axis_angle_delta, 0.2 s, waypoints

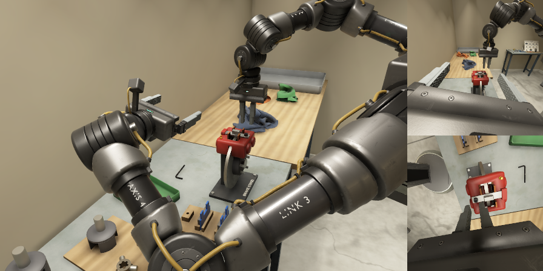R 528 65 289, 0 0 -100, 92 39 0, 20. L 512 361 423, 31 -95 -7, -94 -29 -20, 110. Base. Camera -22 751 687, 66 -59 -46, -68 -74 -3

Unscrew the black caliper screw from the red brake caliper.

right position: 0.1 0.0 -0.4; rotation: 0.01 -0.23 -0.97 0.5
left position: -0.1 -0.1 0.1; rotation: 0.28 -0.89 -0.36 0.1
base: 0.0 0.0 0.0
